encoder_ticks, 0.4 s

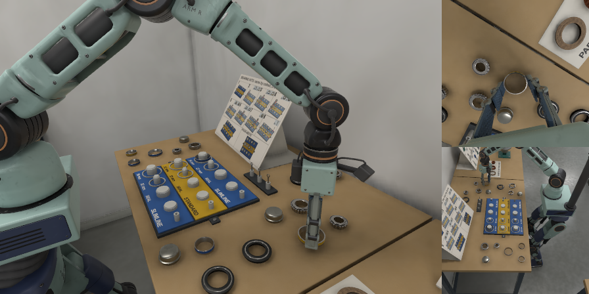R joints 22 51 -6 81 6 49 15, 555 -261 18, 0 0 -100, -71 -70 0, 57. Torso joints 392. Base. Camera 188 -591 435, 39 83 -40, 89 -45 -6
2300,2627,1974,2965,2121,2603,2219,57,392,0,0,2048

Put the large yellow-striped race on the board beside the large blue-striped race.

2248,2521,1967,3055,2114,2621,2262,47,392,0,0,2048
